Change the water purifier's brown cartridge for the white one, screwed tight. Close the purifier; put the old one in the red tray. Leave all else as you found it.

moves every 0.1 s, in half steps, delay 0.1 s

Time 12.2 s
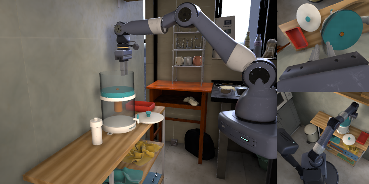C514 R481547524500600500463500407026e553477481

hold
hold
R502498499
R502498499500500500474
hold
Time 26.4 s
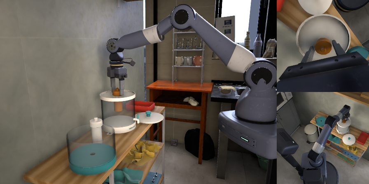C514 R473565505500600500554500416063e547480474

R504498499500610500500
R502498500500612500500
R500498500500612500500
R502498499500610500500
R502498499500612500500
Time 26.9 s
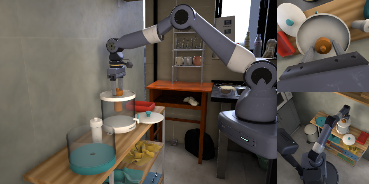C514 R473565505500600500456500410063e547480474

R502498499500612500500
R502500500500612500500
R502500500500612500500
R502498500500610500500
R502498499500608500500
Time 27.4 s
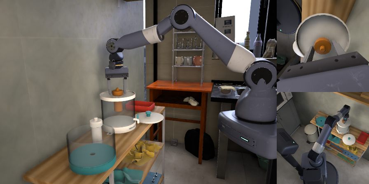C514 R473565505500600500400500493063e547480474

R502498499500596500500
R502498499500578500500
R502498500500548500500
hold
hold
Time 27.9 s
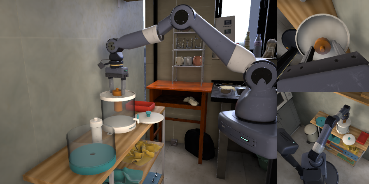C514 R473565505501600500419501558063e547480474

hold
R502498499500500502460
R502498499500500502460
R502498500500500500460
R502498500500500500460
R502498500500500500490
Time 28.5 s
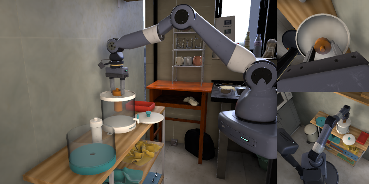C514 R473565505500600500419500558053e547480474

R502498500500500500490
R502498500500484500490
R500498500502456500500
R502498500502426500500
R502498500500404500500
R502498500500394500500
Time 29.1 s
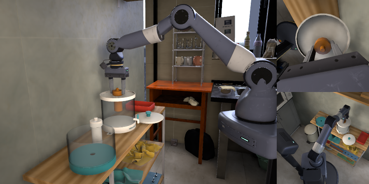C514 R473565505500600500405500531052e547480474

R502498500500390502500
R502498500500388502500
R502498500500388502500
R502498500500390502500
R502498500500388502500
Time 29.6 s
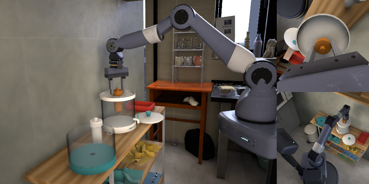C514 R473565505500600500431501427052e547480474

R502498500500390502500
R502498500500388502500
R502498500500388502500
R502498500500390500500
R502498500500390500500
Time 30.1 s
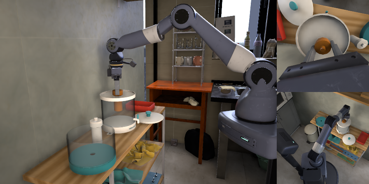C514 R473564505500600500517500402052e547480473

R502498500500390500500
R502498500500390500500
R501498502500390500500
R501498502500390500500
R501498502500388500500
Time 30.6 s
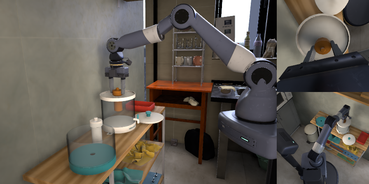C514 R473564505500600500594500465052e547480474

R501498502500388500500
R501498502502388500500
R501498502502396500500
R501498502501410502500
R501498502500434502500
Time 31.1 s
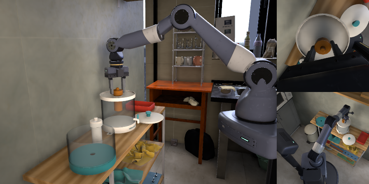C514 R473564505500600500579500561052e547480474

R501498502500470500500
R501498502500492500500
hold
hold
R502498500
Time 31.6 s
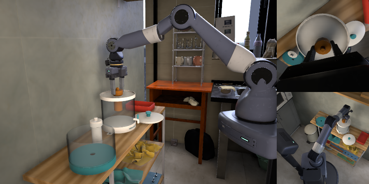C514 R473564505501600500558500582052e547480474

hold
hold
hold
R502498500500500500500
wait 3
R502498500500500500514
R502498500500500500511
hold
hold
R502498499500508500500
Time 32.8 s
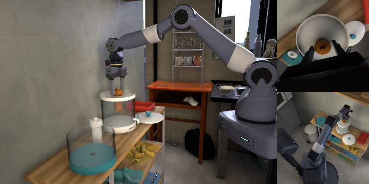C514 R473564505501600500558500582063e547480474

R502498500500534502500
R500498500500562502500
R502498500500588500500
R502500500500604498500
R502500499500610498500
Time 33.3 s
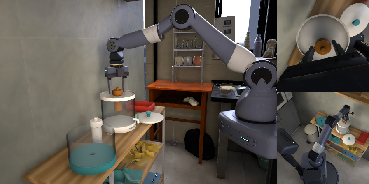C514 R473564505500600500591500542063e547480474

R502498499500612500500
R502498499500612500500
R502498500500610500500
R500498500500612500500
R502498500500612500500
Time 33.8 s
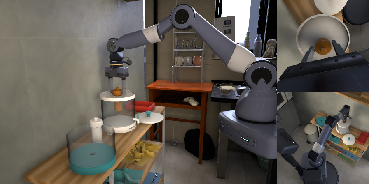C514 R473564505500600500583500444063e547480474

R502498499500612500500
R502498499500612500500
R502498500500612500500
R502498500500610500500
R502498500500610500500
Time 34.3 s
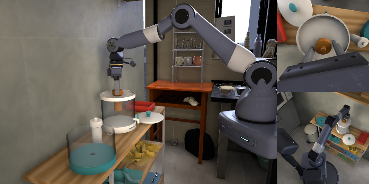C514 R473564505500600500493500400063e547479474

R500498498498610500500
R500498498498612500500
R502500500500612500500
R504500501500610500500
R502498499500612500500
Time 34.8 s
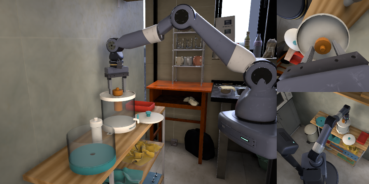C514 R473564505500600500406500465063e547480474

R502496499500610500500
R502498499500606500500
R502498500500596500500
R502498500500578500500
R502498500500544500500
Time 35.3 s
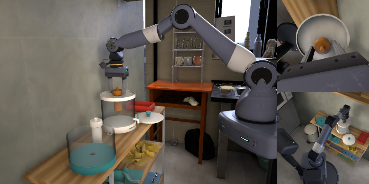C514 R473564505500600500415500553063e547480474

hold
hold
R502500499500498500460
R502500499500500500460
R502498499500500500460
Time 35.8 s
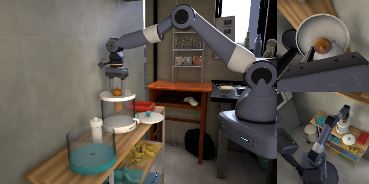C514 R473564505500600500419500558053e547480474

R500498500500500500460
R500498500500498500490
R500498500500480502490
R500498500500452502490
R500498500500424500500
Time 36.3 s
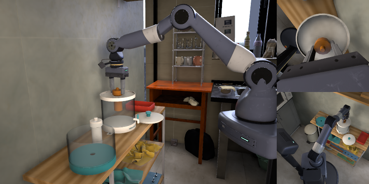C514 R473564505500600500413500549052e547480474

R500498500502404500500
R502498500501394502500
R502498500500388502500
R502498500500390502500
R502498499500388502500
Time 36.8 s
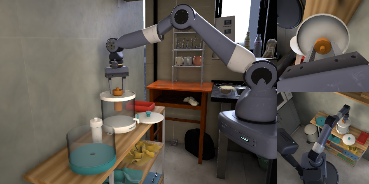C514 R473564505501600500409501459052e547480474

R502498499500388502500
R502498500500390502500
R502498500498390501500
R502498500498390500500
R504498501498390500500
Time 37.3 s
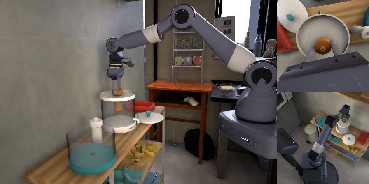C514 R473564505500600501488501401052e547480473

R504498501498388500500
R504498501498390500500
R504498501498390500500
R504498501498390500500
R503498503500388500500
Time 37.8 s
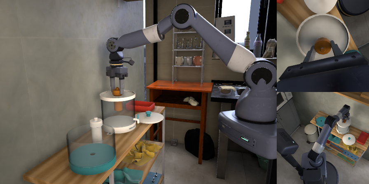C514 R473564505500600500580500439052e547479473

R501498502500388500500
R501498502500390500500
R501498502502390500500
R501498502502390500500
R501498502502398500500
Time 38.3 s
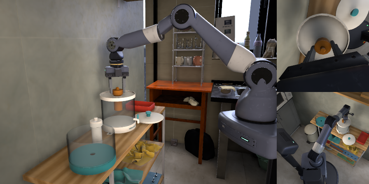C514 R473564505500600500593500538052e547480474

R501498502502410500500
R501498502500440500500
R501498502500472500500
hold
R500498502501500502500
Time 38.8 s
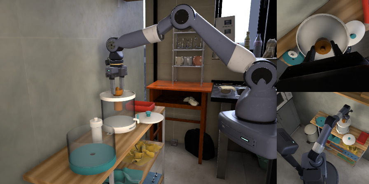C514 R473564505501600499557500582052e547480474

hold
hold
R500498502500502500515
R500498502500502500510
hold
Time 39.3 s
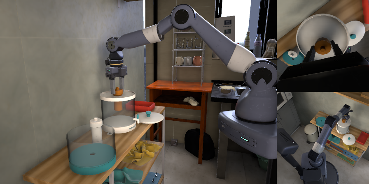C514 R473564505501600500558500582059e547480474

hold
hold
R502498499500514502500
R502498499500536500500
R502498500500566500500
R502498500500592500500
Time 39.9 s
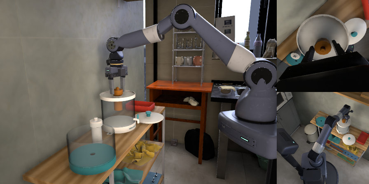C514 R473564505500600499568500574062e547480474

R504498499500606500500
R502498499500610500500
R502498499500612498500
R502498500500610498500
R502500500500610500500
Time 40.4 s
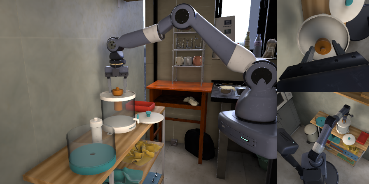C514 R473563505500600500599500487062e547479474

R502498500500610500500
R502498499500612500500
R502498499500610500500
R502498499500612500500
R502498500500610500500
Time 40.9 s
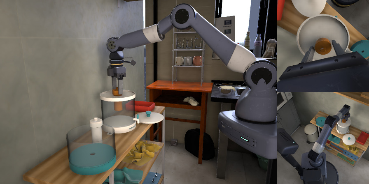C514 R473564505500600500539500408062e547479474

R500498500500610500500
R500498500500612500500
R502500499500612500500
R502500499500610500500
R502498499500610500500
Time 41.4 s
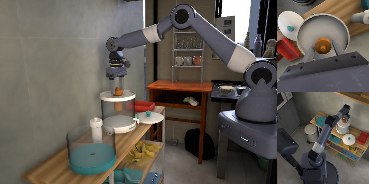C514 R473564505500600500441500419062e547480474

R502498500500612500500
R502498500500600500500
R502498500500582502500
R502498499500552502500
R502498499500522500500
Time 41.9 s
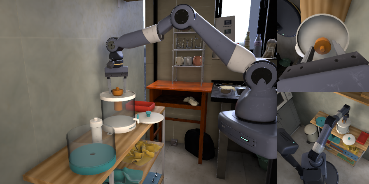C514 R473564505500600500400500504062e547479474

hold
R502498500500500500500
R502498500500500500460
R502498500500500500460
R502498499500500500460
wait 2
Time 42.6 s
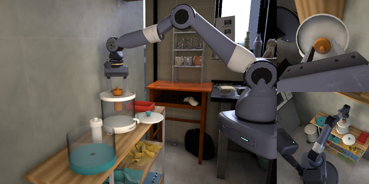C514 R473564505500600500400500510062e547480474

R502500500500500500460
R502500500500500500460
R502500500500500502490
R502500500500498502490
R502498500500480500490
R502498500500452500500
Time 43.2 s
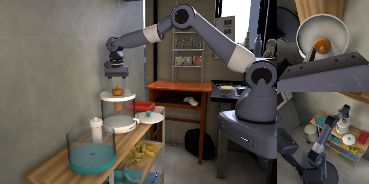C514 R473564505500600500400500509052e547480474

R502498500500424502500
R502498500500404502500
R502498500500392502500
R502498500500390502500
R502498500500388502500
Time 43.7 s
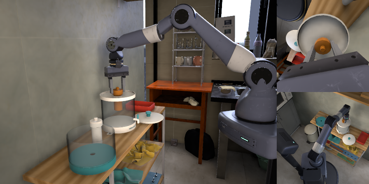C514 R473563505501600500419501441052e547480474

R502498500500388502500
R502498500500388502500
R502498500500390502500
R502498500500390502500
R502498500500388500500
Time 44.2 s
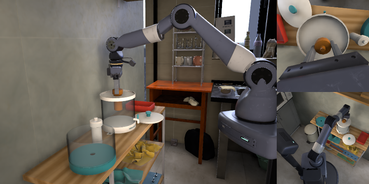C514 R473563505500600501520501402052e547479473

R502498500500388500500
R502498500500388500500
R501498502500390500500
R501498502500390500500
R501496502500390500500
